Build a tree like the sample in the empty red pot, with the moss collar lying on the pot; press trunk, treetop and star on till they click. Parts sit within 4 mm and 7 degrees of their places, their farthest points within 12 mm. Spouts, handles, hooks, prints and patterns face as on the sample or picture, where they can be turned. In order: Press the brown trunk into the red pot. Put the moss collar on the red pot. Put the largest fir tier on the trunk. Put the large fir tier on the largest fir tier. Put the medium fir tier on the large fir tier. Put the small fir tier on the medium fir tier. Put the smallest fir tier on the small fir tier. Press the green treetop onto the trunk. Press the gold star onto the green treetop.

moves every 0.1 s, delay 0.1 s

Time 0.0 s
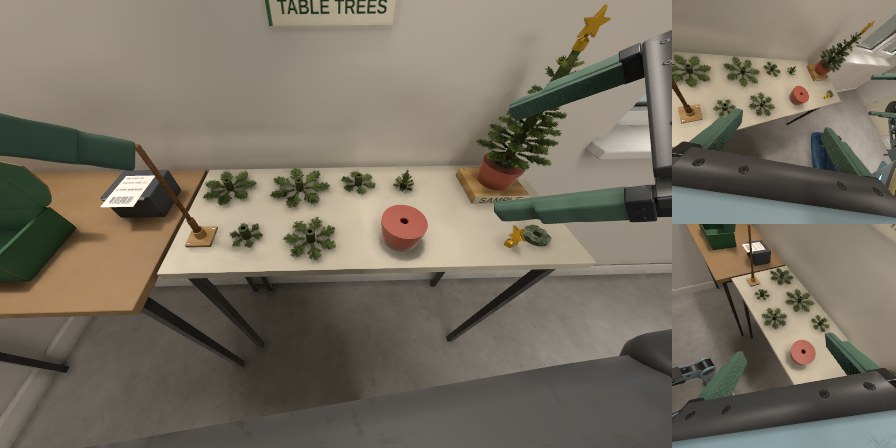C550 R544535298442567547534467588110e636547270 L453530293557561555581470450110e371554250 E492550

hold
B502500494
B507500479
B513500461
B518499448
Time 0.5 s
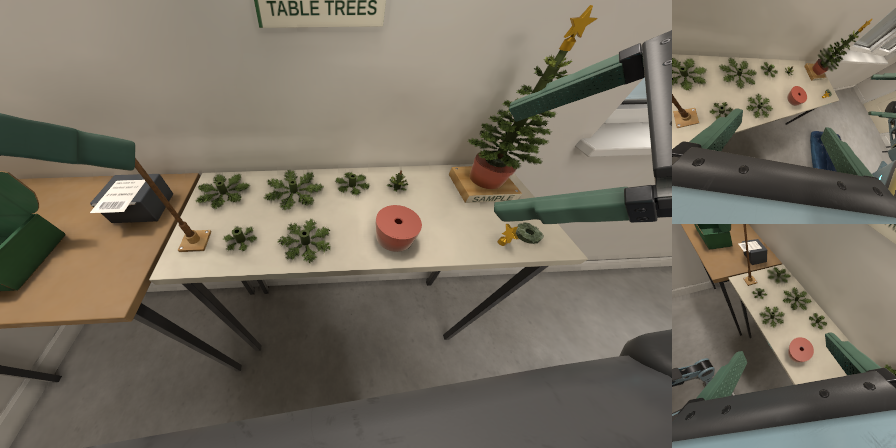C550 R544535298442566547534467588110e636547270 L453529293557561555581470450110e371554250 E492550

B519499445
B517499451
B512500466
B505500485
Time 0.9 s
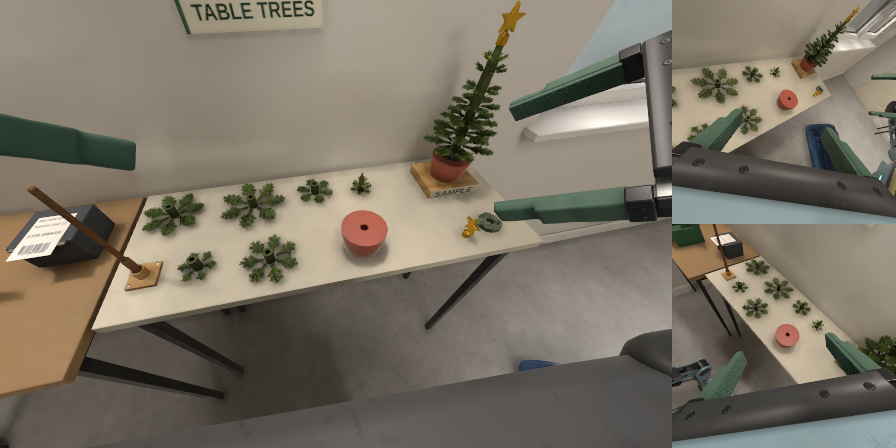C550 R544535298442566547534467588110e636547270 L453530293557561555581470450110e371554250 E492550

hold
hold
hold
hold
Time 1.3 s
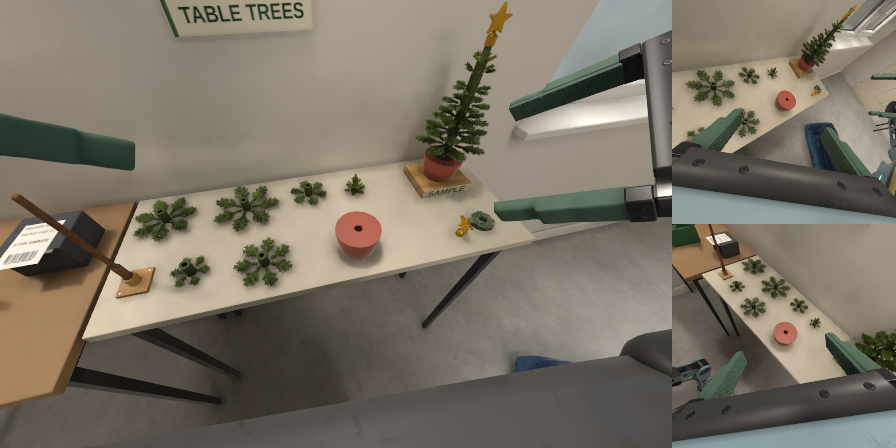C550 R544535298442566547534467588110e636547270 L453529293557561555581470450110e371554250 E492550

hold
hold
hold
L490508501500501501460
L479517502499502502460
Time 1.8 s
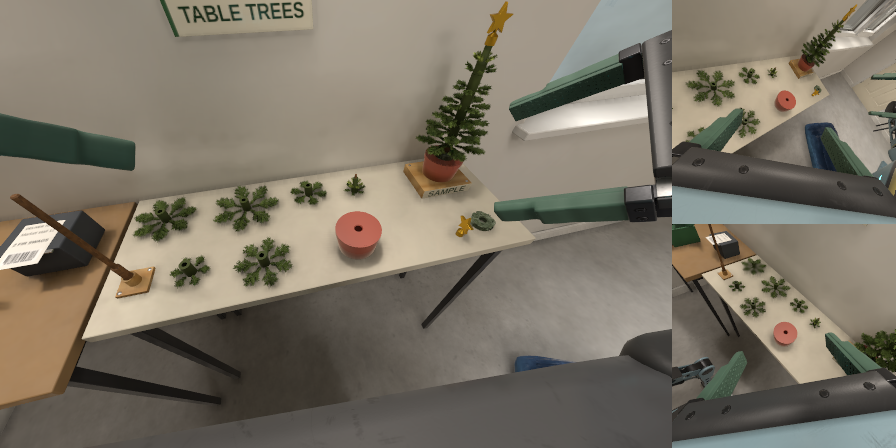C550 R544535298442566547534467588110e636547270 L452530293557561555581470450110e370555248 E492550

L468525499499501502460
L462530496500501503460
L466530495500500504470e482506443
L473526496500500503500e487499450
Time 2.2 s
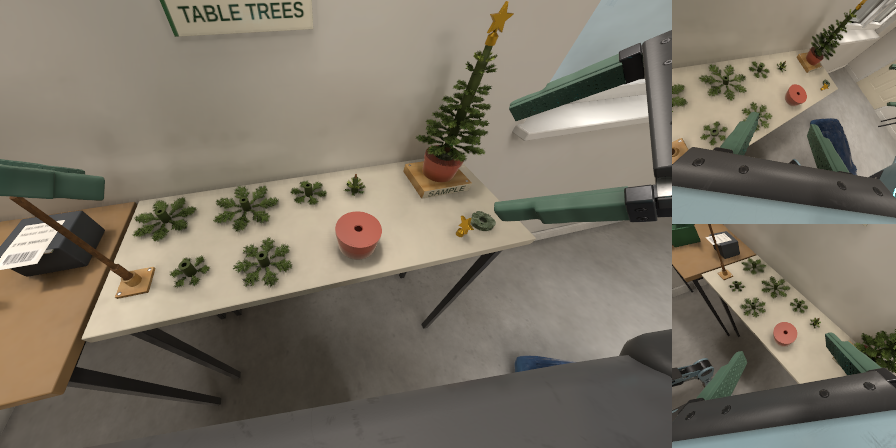C550 R544535298442566547534467588110e636547270 L438541293556563554581473448054e363561227 E492550

L477523496500499503500e494505463
L476525497501498503500e503524476
L475527498501498503500e511542488
L473530498501497503500e516547490
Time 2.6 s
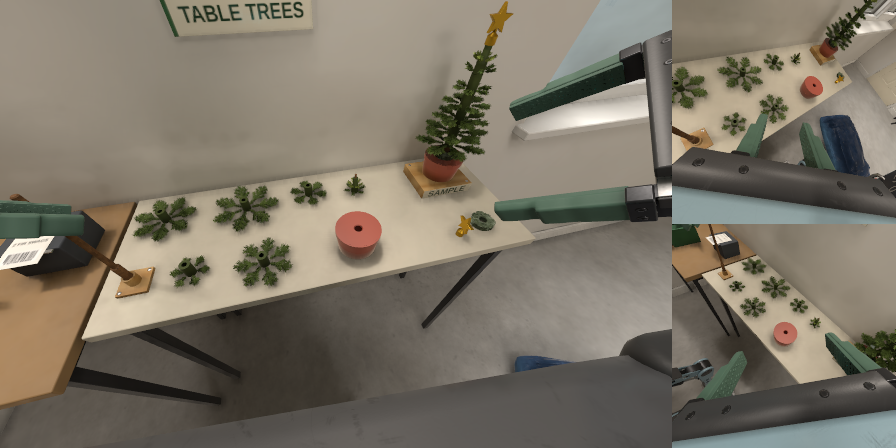C550 R544535298442566547534467588110e636547270 L428552291552565556583477449046e363570215 E492550

L471534499502496504500e518545482
L467540499503494505500e522544474
L466544500504493505500e526543470
L466546501504492505500e529540469
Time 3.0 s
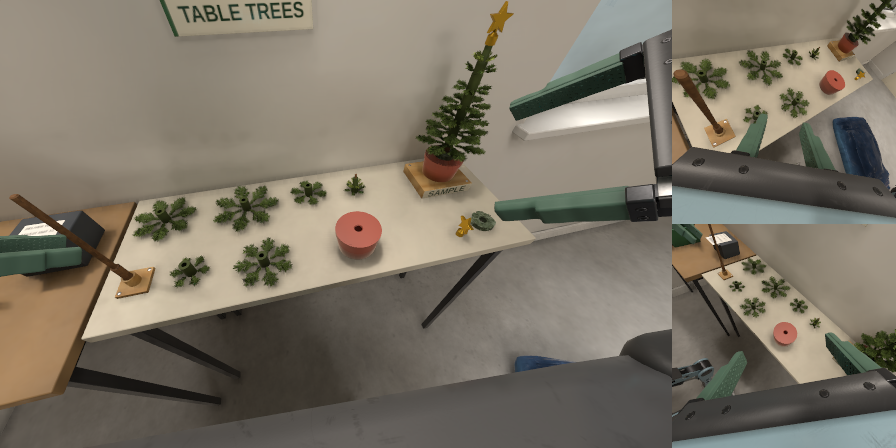C550 R544535298442566547534467588110e636547270 L414567291544565561587483454046e373590205 E492550

L467546504504491506500
L468546506505491506500
L471545509506490505500
L475543512506490505500
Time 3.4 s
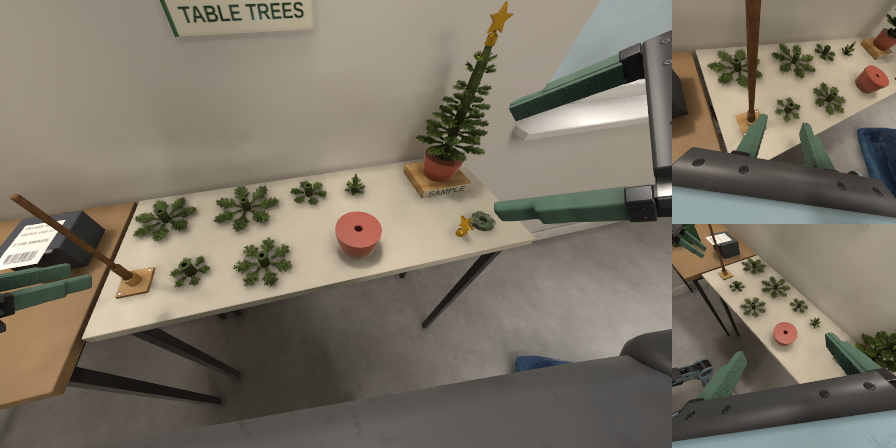C550 R544535298442566547534467588110e636547270 L400587293531563571593493465046e386603193 E492550

L482534513505492504500
L491522513503494503500
L497511509502497501500
hold
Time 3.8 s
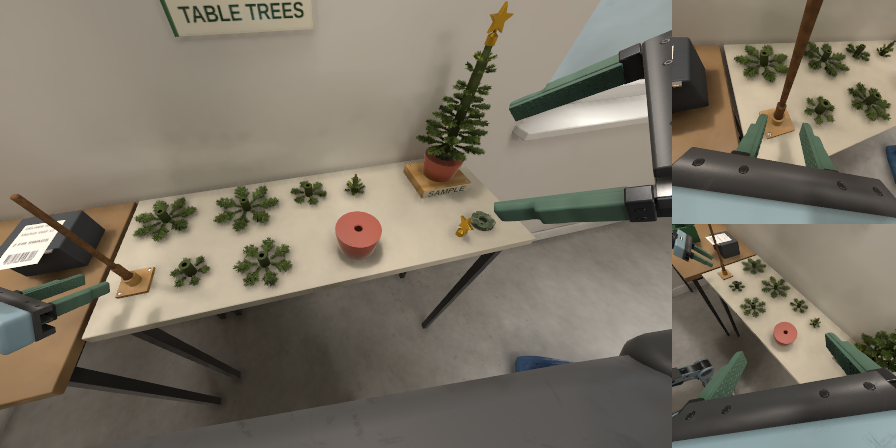C550 R544535298442567547534467588110e636547270 L394600298520560577597500475046e392608190 E492550

hold
hold
L503507515500500500496
L505513528e501506523
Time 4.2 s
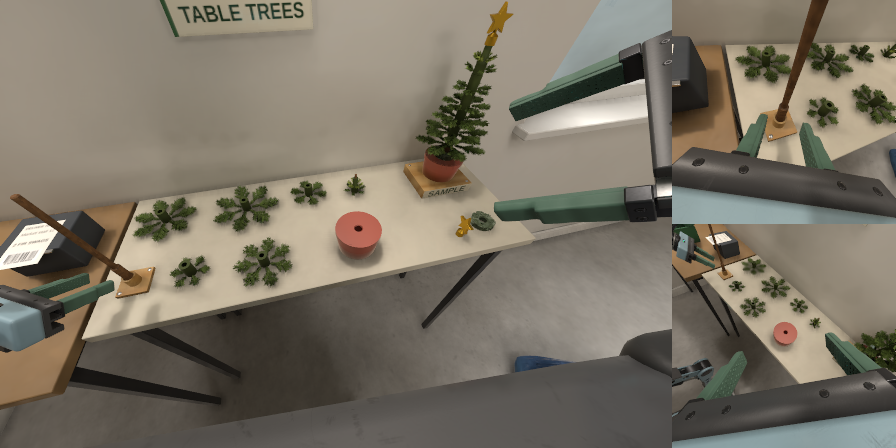C550 R544535298442566547534467588110e636547270 L394601299520559578597500475046e392608192 E492550

L505512529
L505509521
L503505511
hold
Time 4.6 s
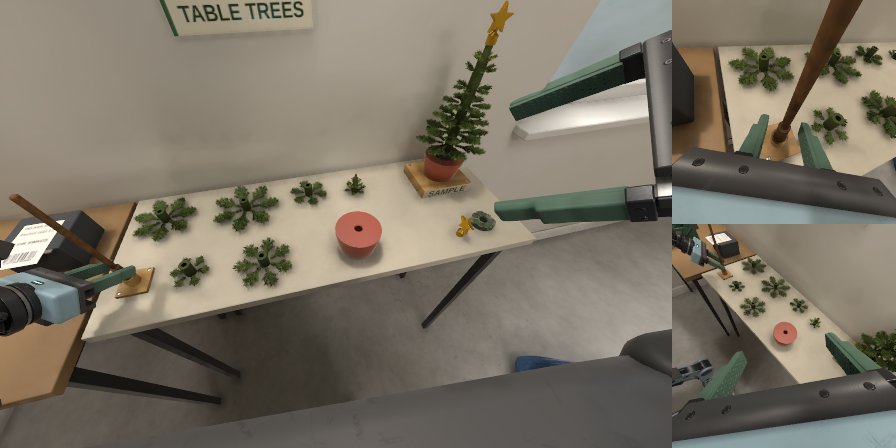C550 R544535298442567547534467588110e636547270 L396605310520560578597500475042e393610199 E492550

L500499500
hold
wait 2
R500500500500500500464 L500500500500500500460
L500500500500500500460
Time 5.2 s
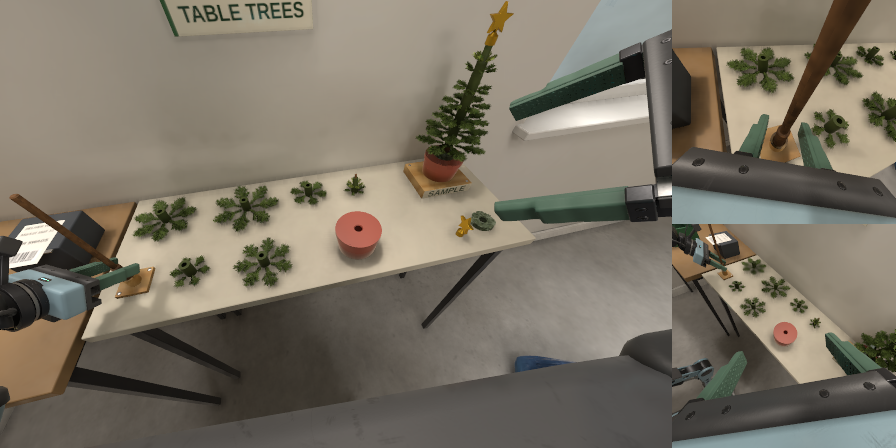C550 R544535298442567547534467588110e636547270 L396605310520559578597500475041e393610199 E492550

L500500500500500500465
hold
hold
hold
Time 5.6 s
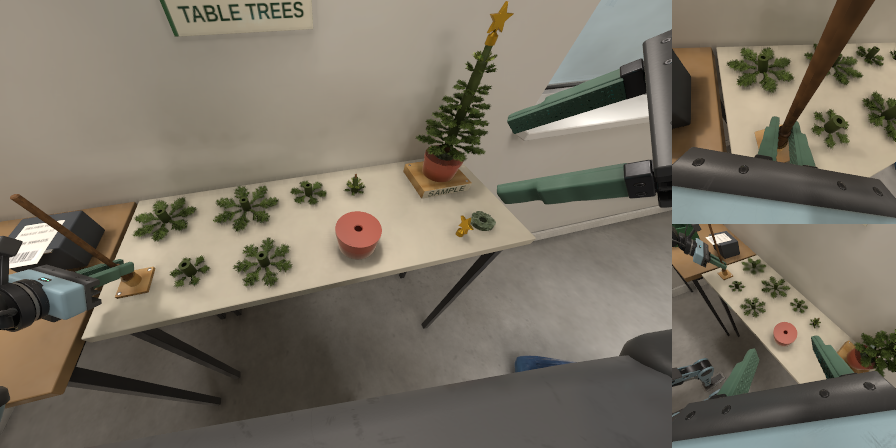C550 R544535298442567547534467588074e636547270 L396605310520559578597500475014e393610199 E492550

R504499505500499502500 L500494500
R510498513500498504500 L500483500
R519495522501496507500 L503473501
R527491530501495510500 L508470502500503500500
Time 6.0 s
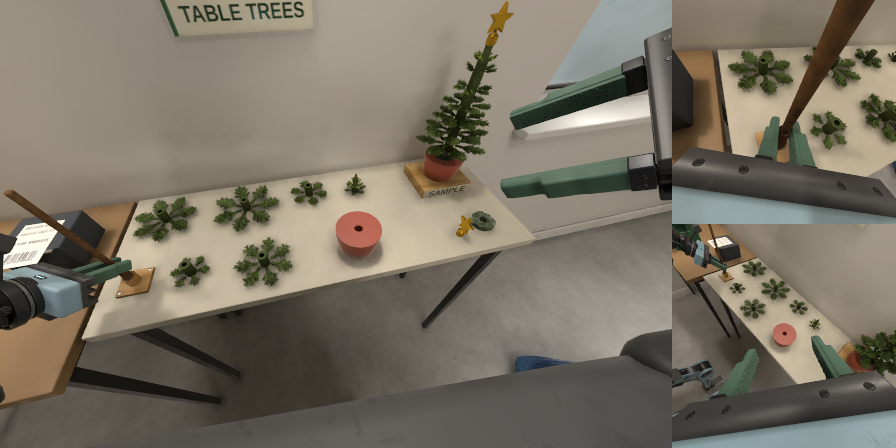C550 R547535302438564546533468589074e640549263 L396600310520559578597500475014e390608202 E492550

R533490535501497511500 L519470504500506500500
R535491536501498510500 L533471506500509500500
R536496534501499509500e505508483 L543475508500510500500e494493531
R537503532500500509500e500521494 L547480509500510500500e499496533
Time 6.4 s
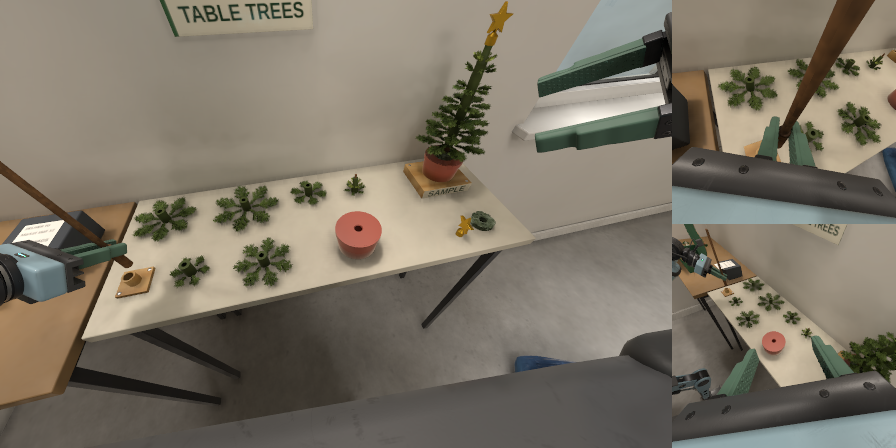C550 R561531317427553543533472590074e645550250 L407588312528559576594500466014e385604212 E492550

R537512530499501508500e496530499 L549484510500510500500e503497534
R536522526499503507500 L550487510500510500500e506497535
R534532521498505506500 L551489510500510499500e510498536
R530540517497506505500 L552491510500510499500e514500537
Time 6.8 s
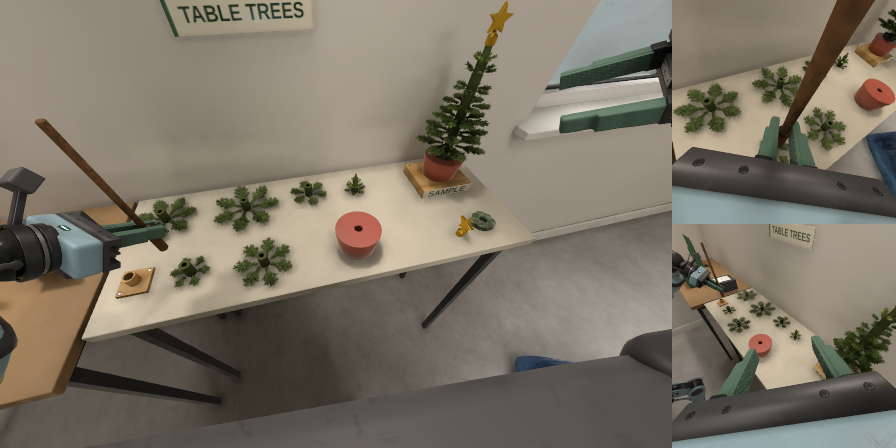C550 R577538328422544545539477589074e643565249 L428581316538560571588501452014e388603228 E492550

R525544513497506504500 L552493511500510500500e519500537
R520547511496507503500 L552495511500509500500
R517549510495508502500 L552497511500509499500
R514551509495509502500 L552499511500510499500
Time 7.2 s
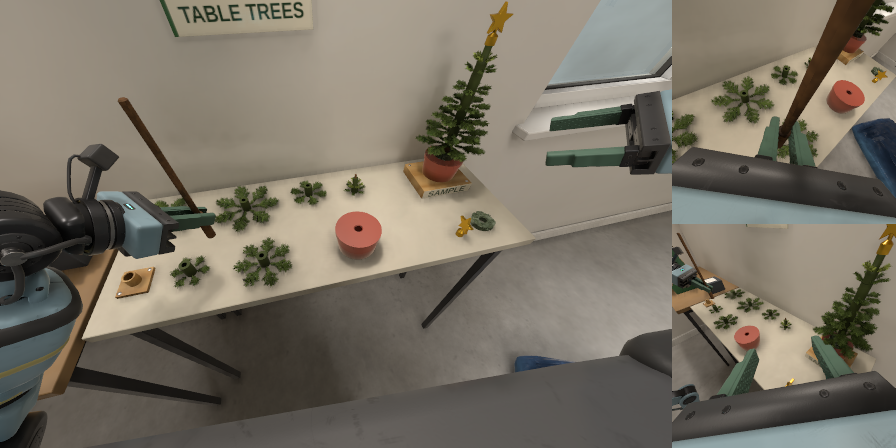C550 R588558334425542550549485586074e638580244 L451579321548560564580500440014e397603243 E492550

R513551510495510501500 L552500511500510500500
R512551512494510500500 L552502511500509500500
R511551514493510499500 L551504512501509499500e532502523
R510552516492511498500 L551506512501510499500e533502520
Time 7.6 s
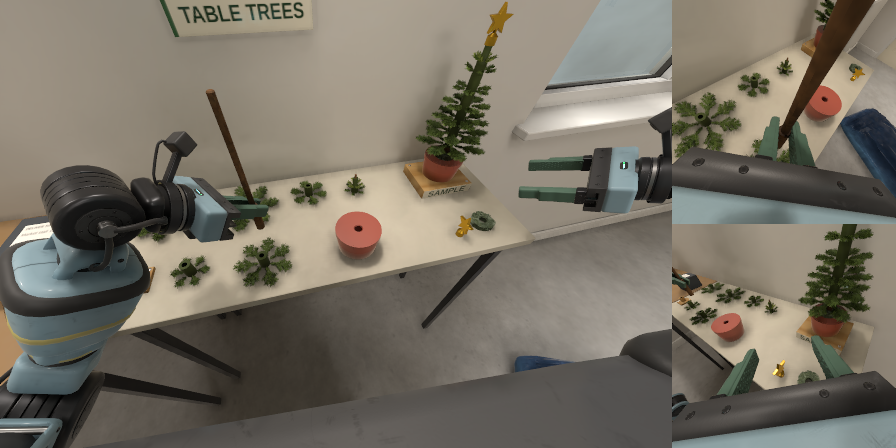C550 R593580338432546557561493579074e635589238 L474579326556560557571500429014e409602255 E492550

R510550518492512497500 L551508511500510500500
R510546519492512497500 L550509511500510500500
R509539518492510497500e495505508 L548512511500510500500
R506528514494507497500 L546514510500510500500
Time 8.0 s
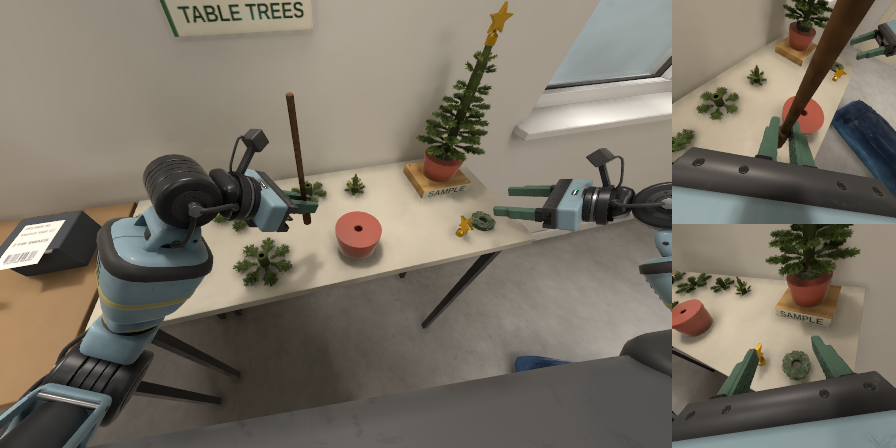C550 R598601346444556561573499568074e633591239 L496583331565560547559500419014e422601263 E492550

R503516509497504498500 L539513508500508499500
R502507504499502499500 L527511505500506499500
L515508503
L506504501500501500500
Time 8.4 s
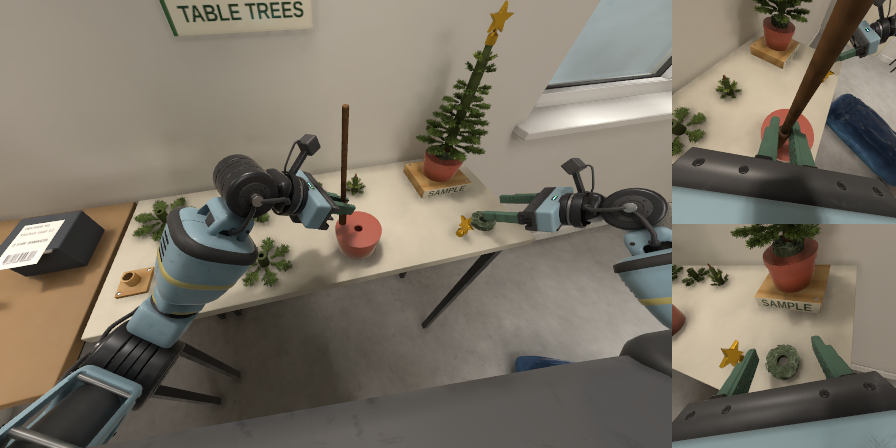C550 R599607349449560562577500564074e632591241 L511588334570560540550500413014e430600266 E492550

L501501500
hold
hold
L505502500
L512504499
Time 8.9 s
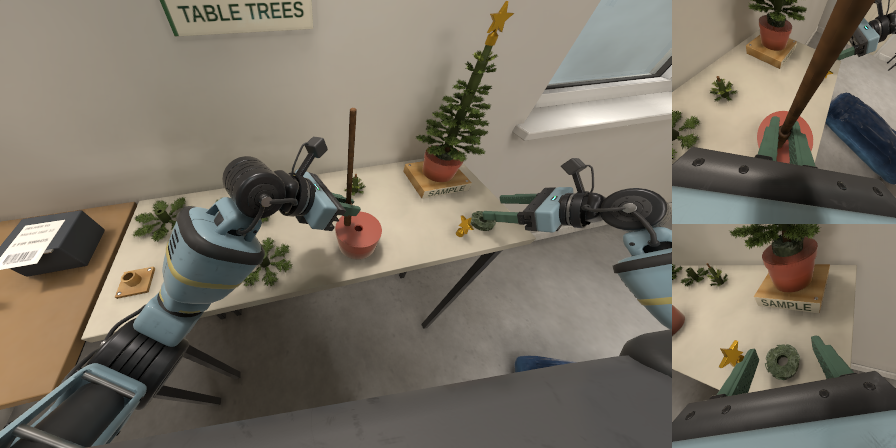C550 R599607349449560562577500564074e632591241 L512588334570560539549500413014e430600266 E492550

L515504498
L513504498
L508504499
L504504500
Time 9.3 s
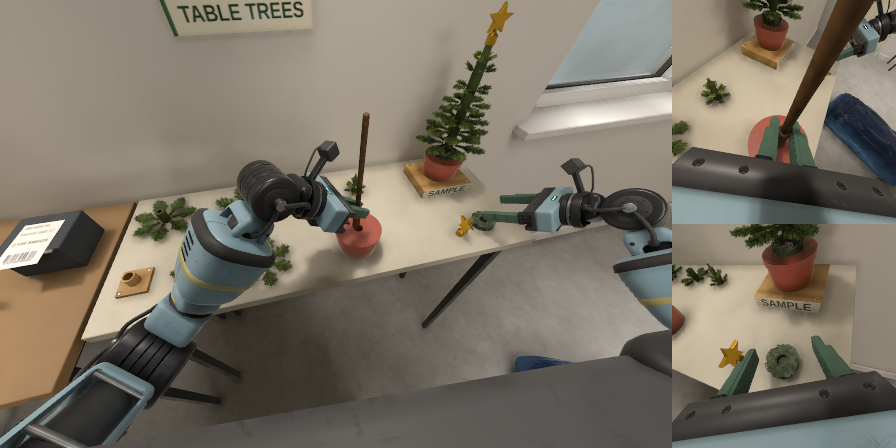C550 R599607349449560562577500564074e632591241 L517590334570560539549500413014e434601266 E492550

L501505500
L500506500
L499507500
L499509500e502505494
